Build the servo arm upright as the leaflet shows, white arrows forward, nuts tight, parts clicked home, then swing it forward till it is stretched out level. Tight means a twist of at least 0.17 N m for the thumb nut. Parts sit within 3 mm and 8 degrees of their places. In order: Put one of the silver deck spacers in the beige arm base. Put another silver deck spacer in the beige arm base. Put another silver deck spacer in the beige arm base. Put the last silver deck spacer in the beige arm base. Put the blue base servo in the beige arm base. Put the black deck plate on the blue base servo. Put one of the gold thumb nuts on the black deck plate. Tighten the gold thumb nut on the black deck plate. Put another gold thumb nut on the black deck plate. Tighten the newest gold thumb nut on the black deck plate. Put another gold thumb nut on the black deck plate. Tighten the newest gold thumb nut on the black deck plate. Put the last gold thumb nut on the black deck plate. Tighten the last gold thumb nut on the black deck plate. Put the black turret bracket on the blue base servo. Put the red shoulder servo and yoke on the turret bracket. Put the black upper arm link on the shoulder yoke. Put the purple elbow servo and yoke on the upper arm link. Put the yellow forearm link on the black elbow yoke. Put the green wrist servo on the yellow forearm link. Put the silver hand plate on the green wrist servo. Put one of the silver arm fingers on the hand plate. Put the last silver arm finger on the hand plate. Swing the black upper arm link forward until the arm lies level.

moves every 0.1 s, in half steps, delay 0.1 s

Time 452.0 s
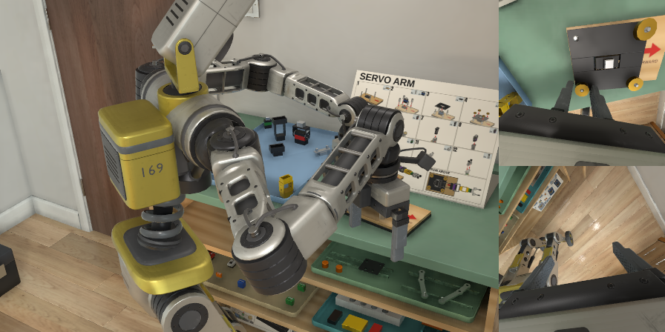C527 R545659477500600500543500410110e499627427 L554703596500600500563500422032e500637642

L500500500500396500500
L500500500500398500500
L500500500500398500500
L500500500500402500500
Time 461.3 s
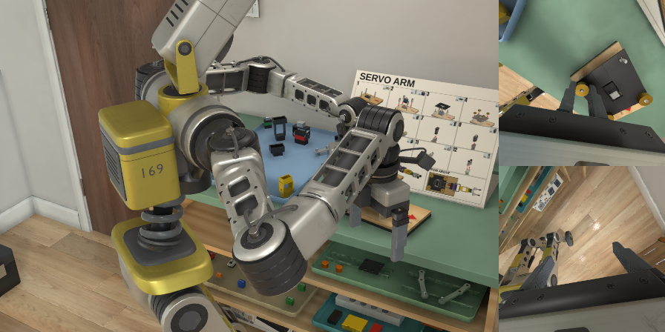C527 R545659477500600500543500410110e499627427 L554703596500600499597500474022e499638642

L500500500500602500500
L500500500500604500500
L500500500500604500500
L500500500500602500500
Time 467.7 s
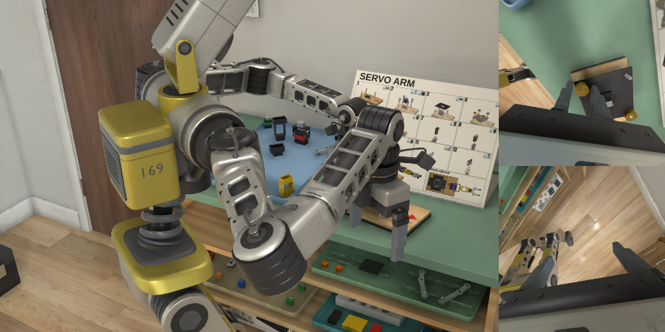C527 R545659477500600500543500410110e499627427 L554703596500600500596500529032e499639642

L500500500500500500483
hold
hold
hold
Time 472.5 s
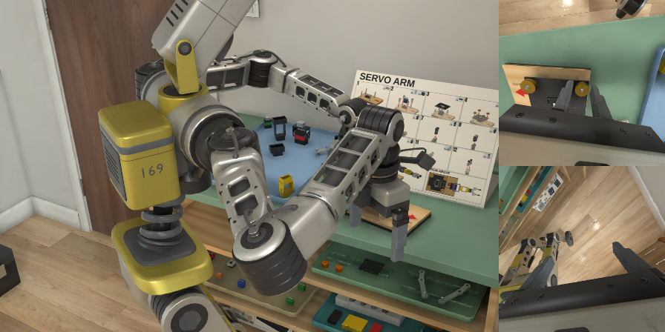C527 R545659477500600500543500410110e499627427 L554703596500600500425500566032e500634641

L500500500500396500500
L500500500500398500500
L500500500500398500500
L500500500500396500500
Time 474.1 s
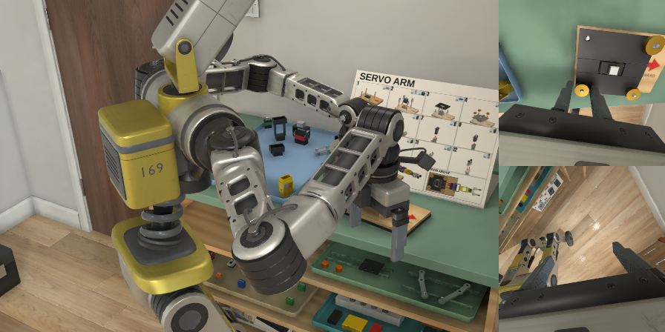C527 R545659477500600500543500410110e499627427 L554703596500600500577500436032e499638642

L500500500500396500500
L500500500500398500500
L500500500500402500500
L500500500500426500500
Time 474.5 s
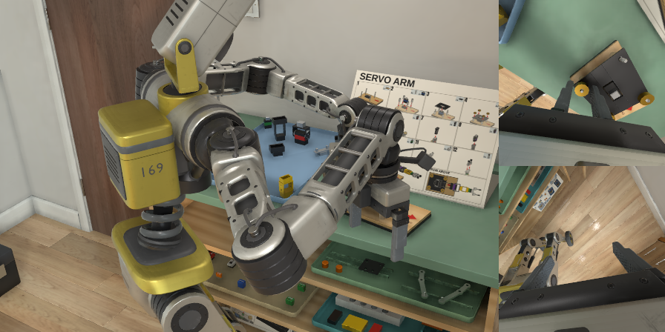C527 R545659477500600500543500410110e499627427 L554703596500600500600500509032e499639642

L500500500500456500500
L500500500500480500500
hold
hold
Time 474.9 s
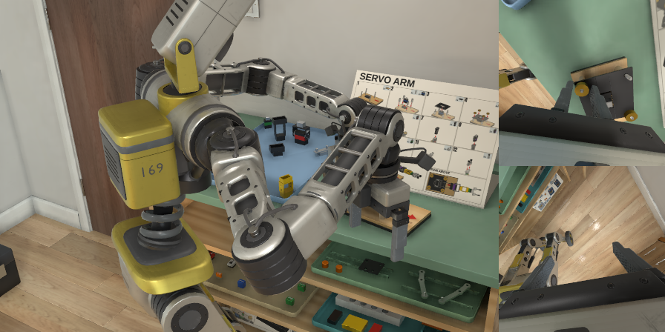C527 R545659477500600500543500410110e499627427 L554703596500600500596500529032e499640642

L500500500500502500483
hold
hold
hold
L500500500500504500500
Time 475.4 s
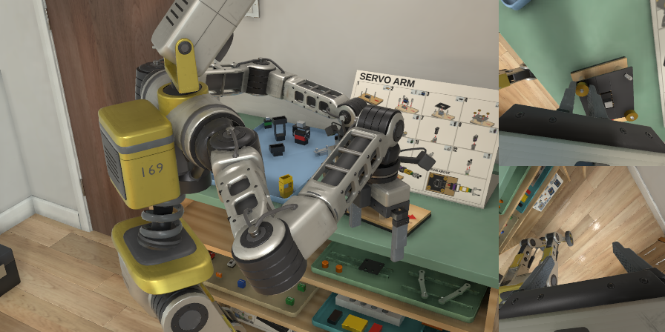C527 R545659477500600500543500410110e499627427 L554703596500600500596500529022e499640642

L500500500500524500504
L500500500500550500500
L500500500500576500500
L500500500500592500500
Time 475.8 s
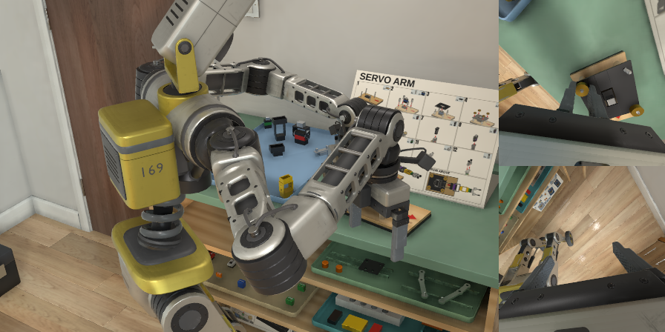C527 R545659477500600500543500410110e499627427 L554703596500600500600500502022e499639642

L500500500500598500500
L500500500500602500500
L500500500500602500500
L500500500500600500500
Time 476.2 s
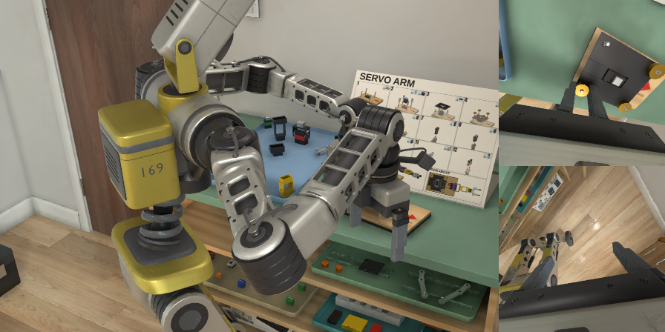C527 R545659477500600500543500410110e499627427 L554703596500600500574500432022e499638642

L500500500500600500500
L500500500500602500500
L500500500500602500500
L500500500500600500500
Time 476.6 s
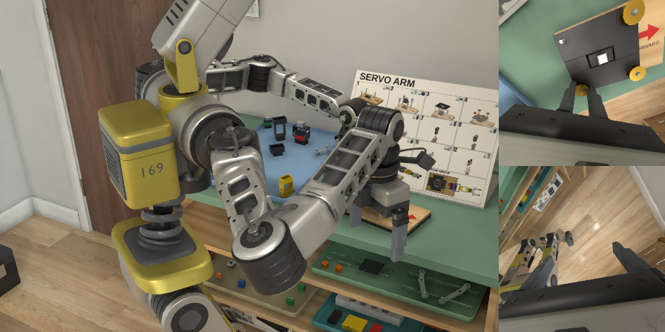C527 R545659477500600500543500410110e499627427 L554703596500600500505500400022e500637642

L500500500500600500500
L500500500500602500500
L500500500500602500500
L500500500500600500500
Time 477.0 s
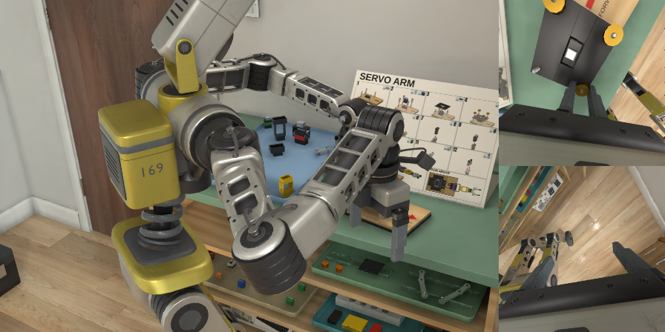C527 R545659477500600500543500410110e499627427 L554703596500600500434500425022e500636642

L500500500500600500500
L500500500500602500500
L500500500500602500500
L500500500500600500500
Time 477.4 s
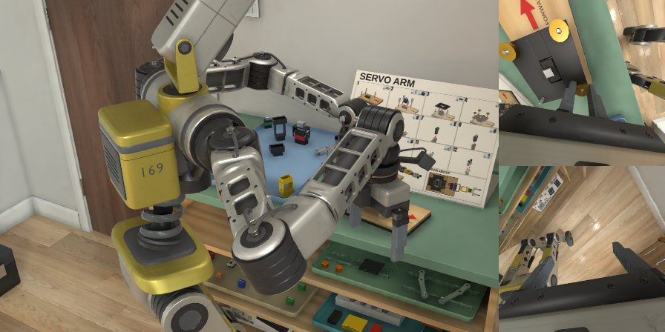C527 R545659477500600500543500410110e499627427 L554704596500600500400500493022e500635642

L500500500500600500500
L500500500500596500500
L500500500500574500500
L500500500500546500500
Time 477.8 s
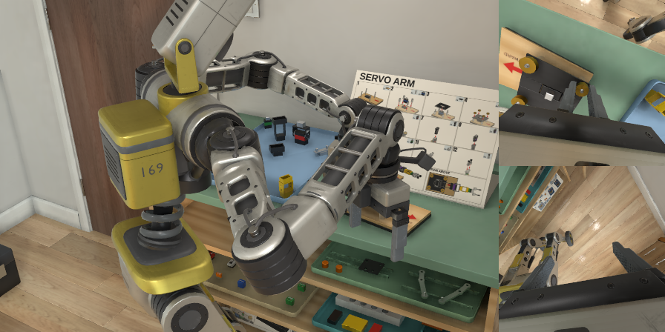C527 R545659477500600500543500410110e499627427 L554704596500600500420500560022e500634642

L500500500500522500500
hold
L500500500500504500500
hold
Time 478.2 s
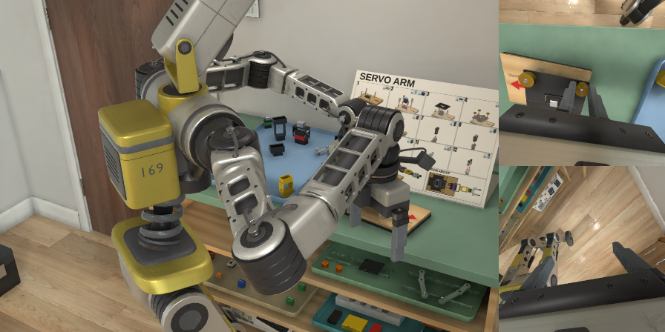C527 R545659477500600500543500410110e499627427 L554704596500600500429500570023e500634642

L500500500500502500515
hold
hold
L500500500500502500500
L500498500
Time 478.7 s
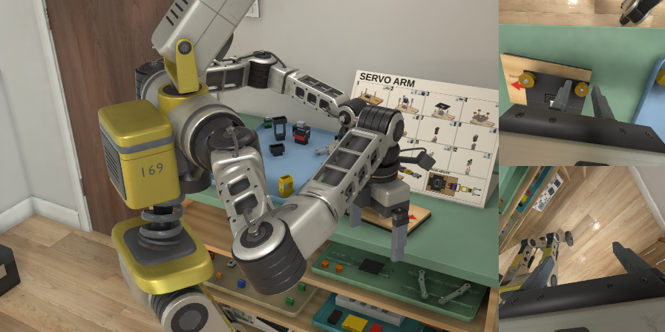C527 R545659477500600500543500410110e499627427 L554704596500600500429500571038e500634642

L500486500
L498472502500498500500
L492460513500492500500
L486456524500486500500e486468524
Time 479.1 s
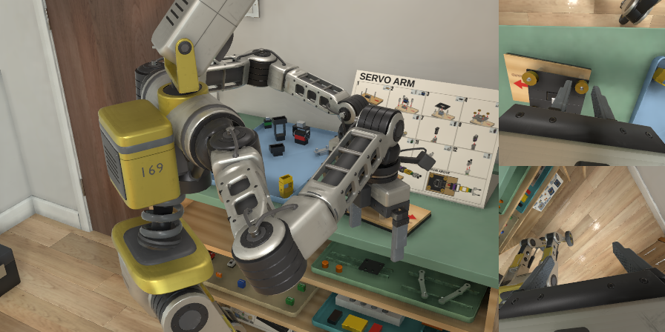C527 R545659477500600500543500410110e499627427 L553699596500600500429500570038e499631643

L476472539500476500500
L468492554500468502503
L463502561500466502500
L463502561500464500500
